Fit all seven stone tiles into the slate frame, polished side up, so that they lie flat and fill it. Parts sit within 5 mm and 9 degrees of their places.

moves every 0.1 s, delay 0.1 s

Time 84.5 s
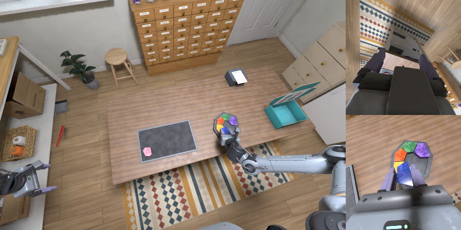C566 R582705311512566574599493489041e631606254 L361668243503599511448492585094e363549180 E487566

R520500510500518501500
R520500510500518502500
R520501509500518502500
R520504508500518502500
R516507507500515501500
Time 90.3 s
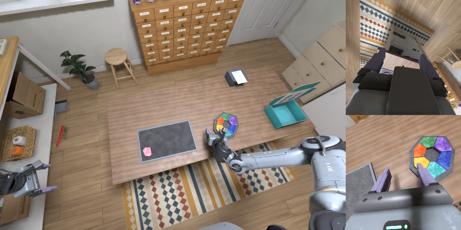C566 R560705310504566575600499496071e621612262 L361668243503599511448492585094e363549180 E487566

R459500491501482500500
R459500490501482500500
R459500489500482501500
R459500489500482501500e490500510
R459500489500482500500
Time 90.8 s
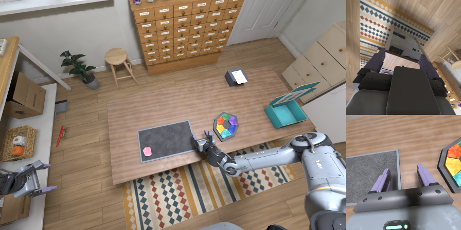C566 R537705305478565573596499529071e615614266 L361668243503599510448492585094e363549180 E487566

R459500489500482500500
R460500488500482500500
R459500488500481500500
R459500488500481501500
R460500488500482501500e484499513
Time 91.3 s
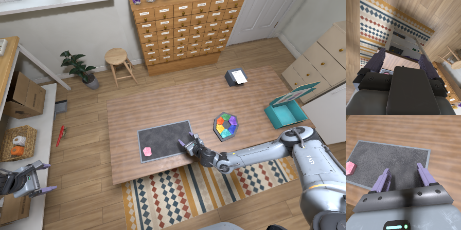C566 R514705299454565561580499560071e609615271 L361668243503599511448492585094e363549180 E487566

R460500487500482500500e482498514
R459499488500482500500e481498513
R460499488500482501500e480498513
R461500487500482501500
R461500487500482500500
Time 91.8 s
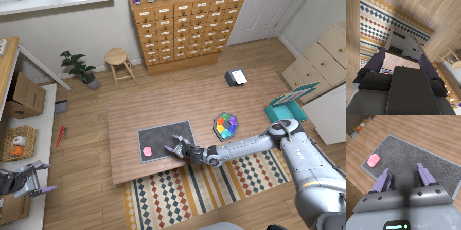C566 R492705292436564542555499584071e598615278 L361669243503599510448492585094e363549180 E487566

R461499487499482500500
R461499487499482500500
R461500487500482500500
R461501487500482501500
R463501487500482501500
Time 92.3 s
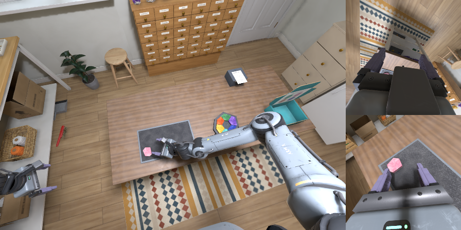C566 R471705284425564518523500597071e584614284 L361668243503599510448492585094e363549180 E487566

R469503489500485500500
R476505491500488500500
R484504494500492500500
R491503497500496500500
R496504499500498500500
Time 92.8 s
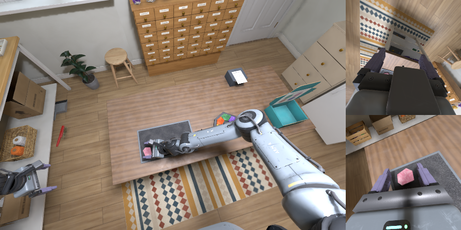C566 R457707279423563501500500600071e569614286 L361668243503599510448492585094e363549180 E487566

R498504499
R500503500
hold
R501501500
hold
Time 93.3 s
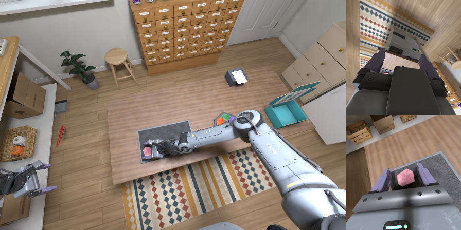C566 R456708279422563500499500600071e568615286 L361668243503599511448492585094e363549180 E487566

hold
hold
R500504501
R500508501
R500511499e494504497
R501512499499501500500
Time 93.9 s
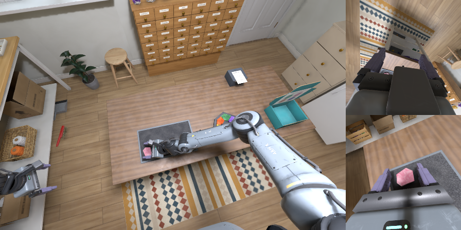C566 R456710279422563500499500600071e567616285 L361668243503599511448492585094e363549180 E487566

R501511500
R500509500500500500500
R500506501
R500504500
hold
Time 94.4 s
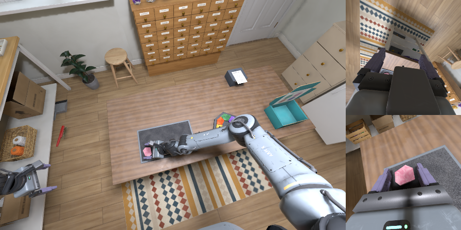C566 R456715279422563500500500600071e565619283 L361668243503599511448492585094e363549180 E487566

hold
R500500500500500500473
hold
hold
hold
hold
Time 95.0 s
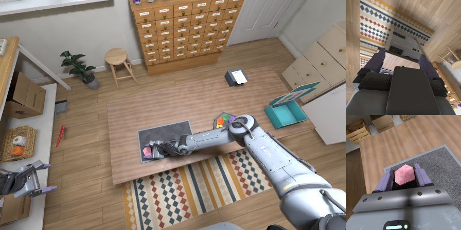C566 R457716279422563500500500600054e565619283 L361668243503599511448492585094e363549180 E487566

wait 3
R500496500
R500492500
R500487501
R501483501
R507482503500502500500
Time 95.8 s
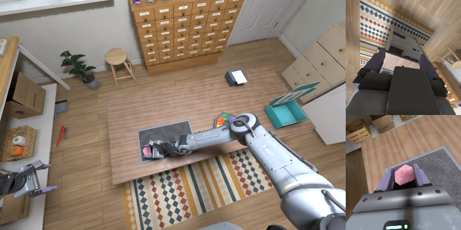C566 R457713279423563500500500600053e566617284 L361668243503599511448492585094e363549180 E487566

R515483505500504500500
R530488511500507500500
R543492516500509500500
R550497518500511500500
R549499518500511501500
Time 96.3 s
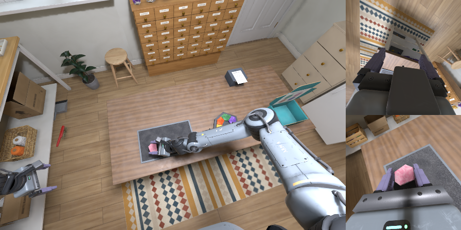C566 R469705284423563508510500600053e580612287 L361668243503599511448492585094e363549180 E487566

R548500518500511501500e537492492
R549501518500512500500e535491491
R549500519500512500500e534492489
R549501517500511500500
R549500518500511500500
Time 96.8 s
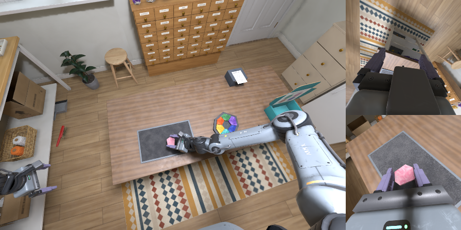C566 R496705294426563524531500595053e601607282 L361668243503599511448492585094e363549180 E487566

R549500518500511500500
R549500519500511500500
R550500518500511500500
R549500518500512500500e522490486
R549500518500512500500e519490487
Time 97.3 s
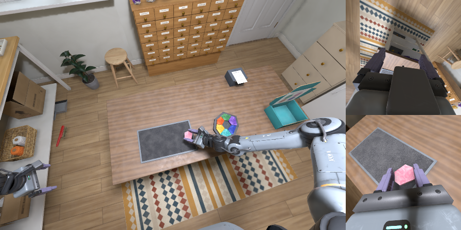C566 R523705304433563539551500586053e618602273 L361668243503599511448492585094e363549180 E487566

R549500518501511500500e519490486
R551500517500511500500e518490486
R551500517500512500500
R550500518500512500500
R550501518500511500500
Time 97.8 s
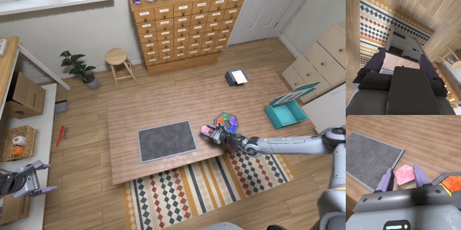C566 R551705314443563553568500573053e628596266 L361668243503599511448492585094e363549180 E487566

R550500518501511500500
R550501517501511500500
R549503516500511500500
R542506515500510500500e502499497
R532508511500508500500e498503501
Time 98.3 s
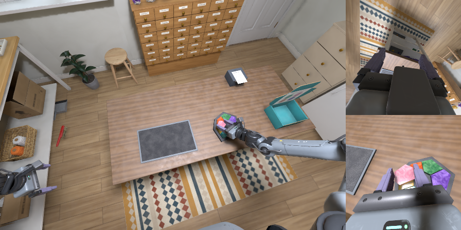C566 R578705323455563564582500557053e634593259 L361668243503599511448492585094e363549180 E487566

R520507508500505500500
R513506504500503500500
R506505502
R502506500
R500506500
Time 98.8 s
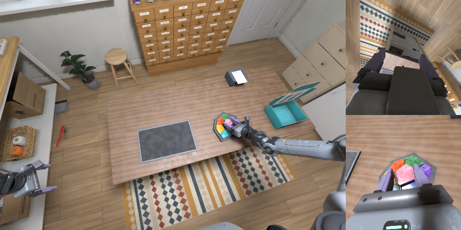C566 R589709327461563567587501550053e633595259 L361669243503599511448492585094e363549180 E487566

R499504500
hold
R500501500
R501501500
hold
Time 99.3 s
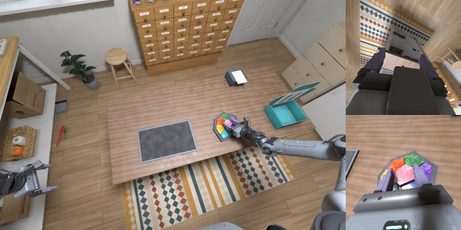C566 R589711327461563567587501550053e632597260 L361668243503599511448492585094e363549180 E487566

hold
R500500500
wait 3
R499501499500501500500
R499503499
R499504500
R500504500
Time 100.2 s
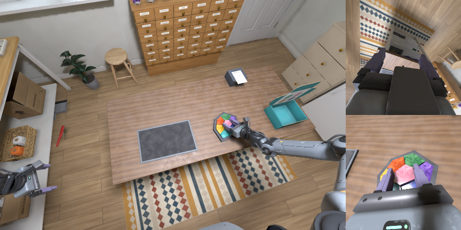C566 R589712327462563568587501549053e631598260 L361668243503599511448492585094e363549180 E487566

R500504500
R500504500
R500504501
R500503500
hold
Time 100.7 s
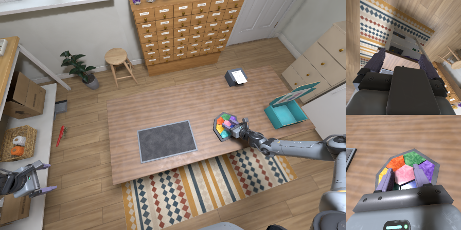C566 R589715327462563568587501549053e630600261 L361668243503599511448492585094e363549180 E487566

hold
hold
R500501500500500500510
R500501500500500500505
hold
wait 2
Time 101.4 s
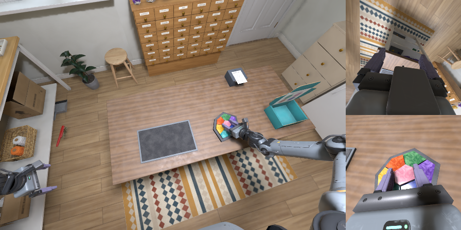C566 R589715327462563568587501549057e630600261 L361668243503599511448492585094e363549180 E487566

hold
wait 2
R500494500
R500487500
R501478501
R501472500500500500536
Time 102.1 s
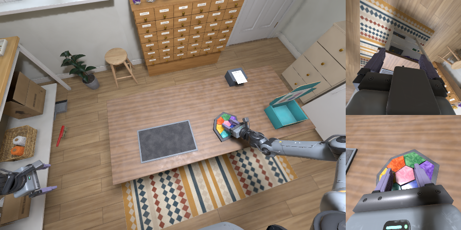C566 R589712327462563568587500549058e631598260 L361668243503599511448492585094e363549180 E487566

R504471497
R509471494
R518471490
R526471485
R530471482
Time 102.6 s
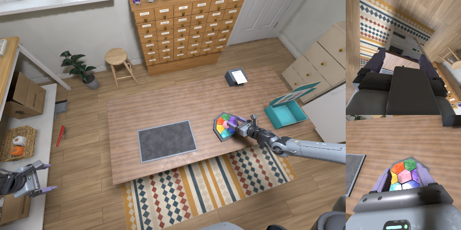C566 R593697324462563568587500549075e640585252 L361668243503599511448492585094e363549180 E487566

R529472482
R525479486
R519487489
R512494493
R508499495
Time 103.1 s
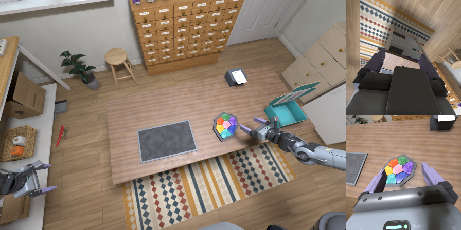C566 R607684316462563568587500549094e648573238 L361668243503599511448492585094e363549180 E487566

hold
R501500500
hold
hold
hold
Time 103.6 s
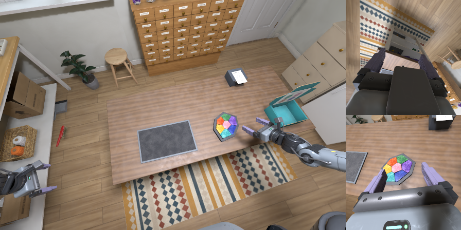C566 R610684315462563568587500549094e648572237 L361668243503599511448492585094e363549180 E487566

hold
hold
hold
hold
hold
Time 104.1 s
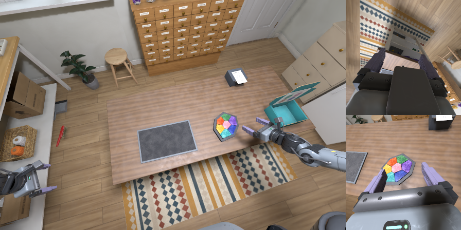C566 R610684315462563568587500549094e648572237 L361668243503599511448492585094e363549180 E487566

done
